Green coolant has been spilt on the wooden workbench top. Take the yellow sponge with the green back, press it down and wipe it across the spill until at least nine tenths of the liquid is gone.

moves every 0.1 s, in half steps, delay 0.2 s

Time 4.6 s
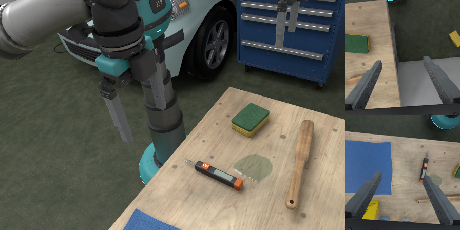C542 R477582338500600500559500581080e421545367 L562600426500600500559500581080e563553493

hold
R507506507500506500500
R516514517502514500500
R533528533504528501500
R551542550506544501500
R561550562506556501500
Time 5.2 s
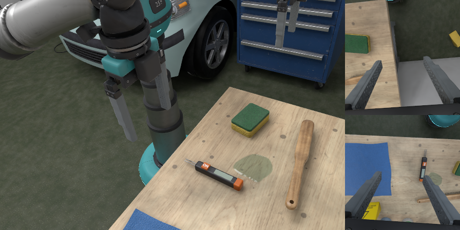C542 R479584340500600501565499576080e422546367 L562600426500600500559500581080e563553493

R566554569506560499500
R566556571508562499500
R566558569508562499500
R568558569508562499500e545502495
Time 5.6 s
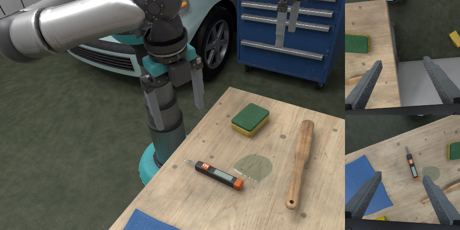C542 R493595354501600505589497545080e427547365 L562600426500600500559500581080e563553493

R568556569508562499500
R569554567508564499500
R569556567508564501500
R571556567508562501500
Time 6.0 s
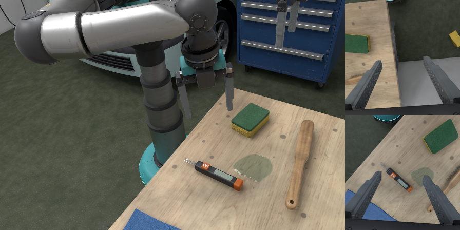C542 R507607369504599510600496500080e437548364 L562600426500600500559500581080e563553493

R570556569506562499500
R567554567506562499500
R563552564508558499500e561516511
R555544551506548499500
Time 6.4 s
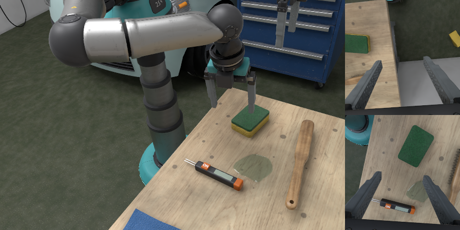C542 R523619383508599512589498455080e450552365 L562600426500600500559500581080e563553493

R539530534504534501500
R519516519502520500500
R507506507
hold
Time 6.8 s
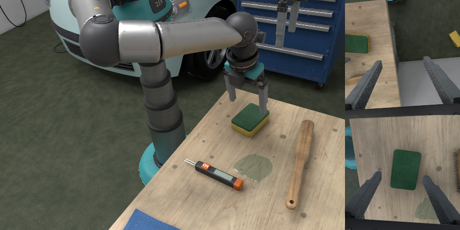C542 R533627393512599512571500430080e462555367 L562600426500600500559500581080e563553493

hold
R500512500
R502528500
R504544503
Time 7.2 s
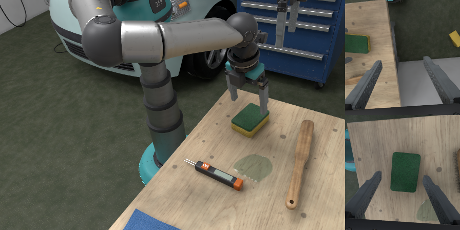C542 R533628393512599512570500429080e463556368 L562600426500600500559500581080e563553493

R504548503500502500500
R502544502
R504534501
R502518502
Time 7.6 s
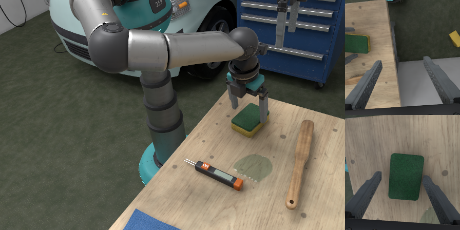C542 R534637394512599512570500428080e464560368 L562600426500600500559500581080e563553493

R500506502
hold
hold
R500500500500500500466
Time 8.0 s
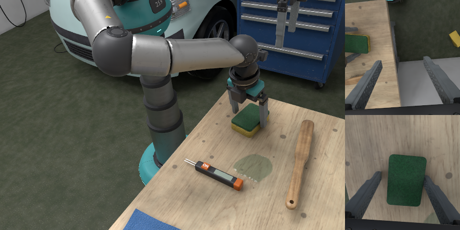C542 R534641394512599512570500428080e465562369 L562600426500600500559500581080e563553493

hold
hold
hold
hold
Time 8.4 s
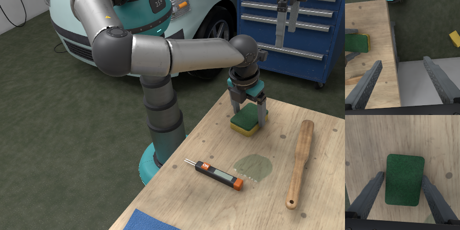C542 R534641394512599512570500428066e465562369 L562600426500600500559500581080e563553493

hold
hold
hold
R501490496
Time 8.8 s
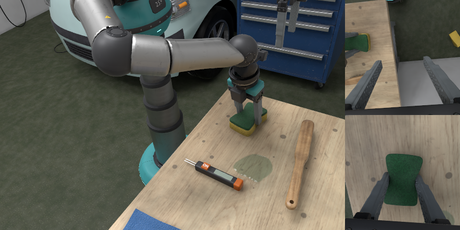C542 R534641394512599512570500428048e465562369 L562600426500600500559500581080e563553493

R501474492
R502464474
R502470446
R503484415
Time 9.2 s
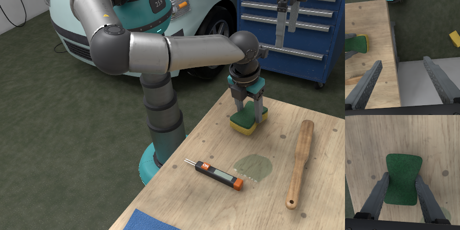C542 R534637393512599512570500428047e465561368 L562600426500600500559500581080e563553493

R502498397
R503504389
R503506385
R503506401
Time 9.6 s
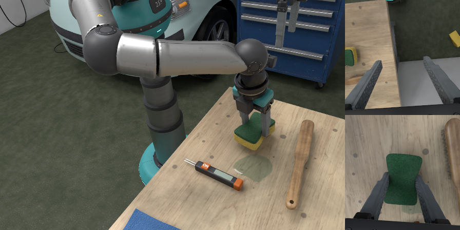C542 R534634374512599512569501428047e462560367 L562600426500600500559500581080e563553493

R501506427
R501502456498498498500
R501500480
hold
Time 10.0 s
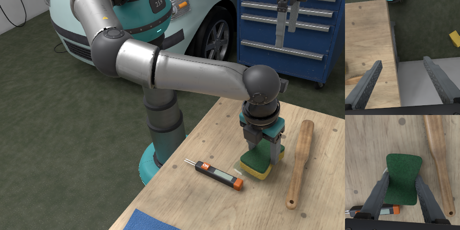C542 R535635355512599512570501428047e465562368 L562600426500600500559500581080e563553493

hold
hold
R500510500
R500520500
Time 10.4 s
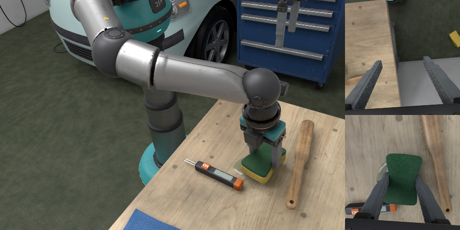C542 R535635354513598512570500429047e465563369 L562600426500600500559500581080e563553493

R500532500
R500532502
R485522516e487500494
R471510528
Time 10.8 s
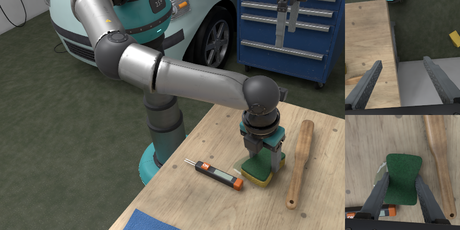C542 R535640354513598512570500429047e466565369 L562600426500600500559500581080e563553493

R462506539
R457504540
R458504538
R462500537
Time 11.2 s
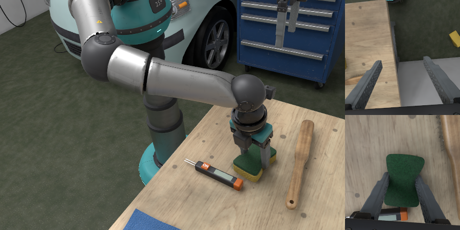C542 R529641359513598511570499429048e460564367 L562600426500600500559500581080e563553493

R476482527
R491462517
R508458526
R517468545
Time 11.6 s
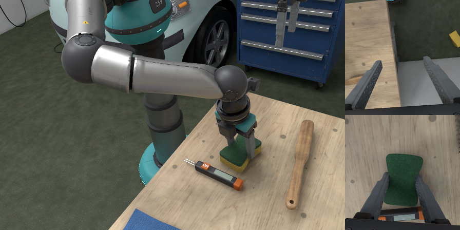C542 R523639366513598512570499429047e452562365 L562600426500600500559500581080e563553493

R524482566
R530492581
R533500588e547496511
R532500584e547494511
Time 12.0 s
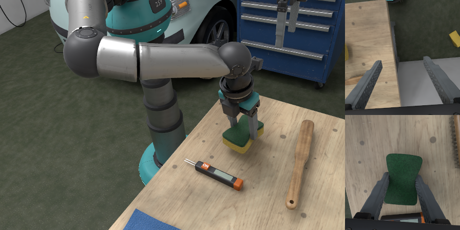C542 R528633377513598512570500429047e454559365 L562600426500600500559500581080e563553493

R523502564
R512502540502502502500
R507496519
hold
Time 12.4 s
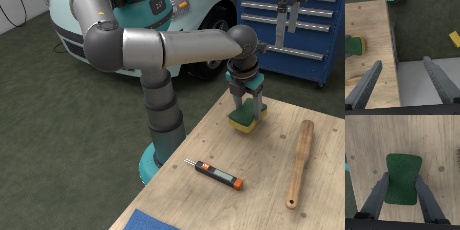C542 R534633392512599512570500428047e463559367 L562600426500600500558500581080e562554492

R500500500
hold
hold
R500500500
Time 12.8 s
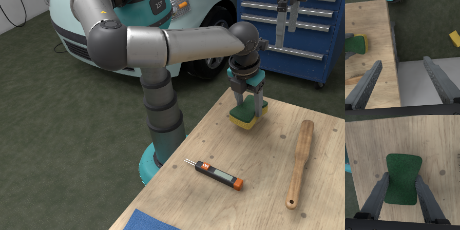C542 R534633394512598512569500428047e464558368 L562600426500600500559500581080e562553492

R500508500
R500522500
R500532500
R500536500
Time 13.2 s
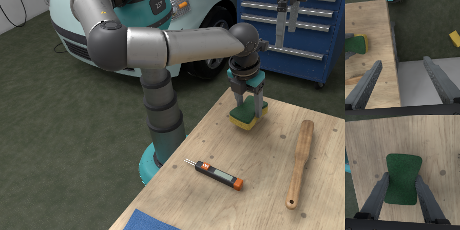C542 R534634394512598512569500428047e464559368 L562600426500600500559500581080e562553492

R500526500
R500514500
hold
hold
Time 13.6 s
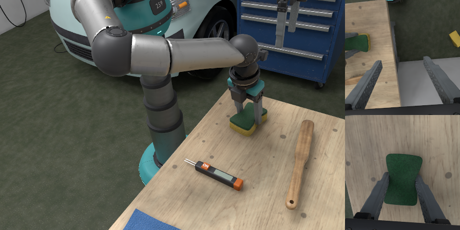C542 R534640394512598512569500428048e465562368 L562600426500600500559500581080e562553492

hold
R500500500500500500533
hold
hold
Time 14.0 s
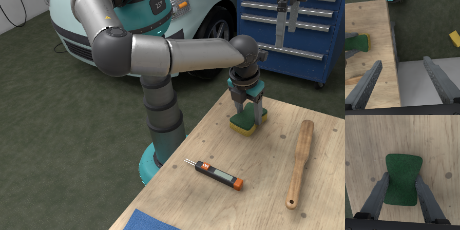C542 R534641394512598512569500428050e465562369 L562600426500600500559500581080e562553492

hold
hold
hold
R500494500
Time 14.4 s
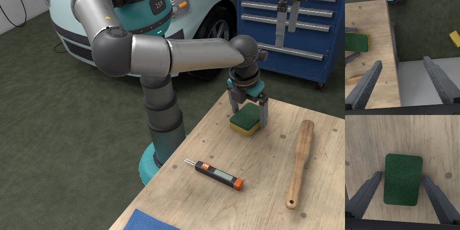C542 R534641394512598512569500428080e465562368 L562600426500600500559500581080e562553492

R498482500
R496460497
R495434495
R493420493
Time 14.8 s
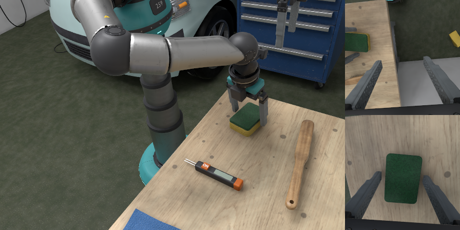C542 R534638394512598512569500428080e465561368 L562600426500600500559500581080e562553492

R493416493
R495430493
R497450495
R498472498
